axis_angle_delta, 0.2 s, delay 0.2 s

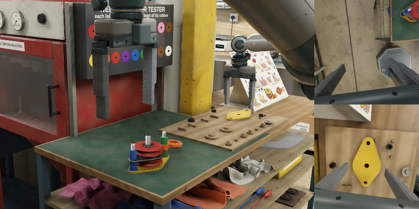R 586 -542 68, -3 -4 -100, -99 15 2, 108. L 408 417 283, 0 0 -100, 0 -100 0, 128. Base. Camera -68 985 474, 56 -79 -25, -81 -58 2

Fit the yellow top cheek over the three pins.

right position: -0.1 0.1 -2.6; rotation: 0.85 0.32 -0.43 1.3; gripper: 11.3
left position: 0.0 0.0 0.0; rotation: -0.21 -0.98 0.01 0.1
base: 0.0 0.0 0.0
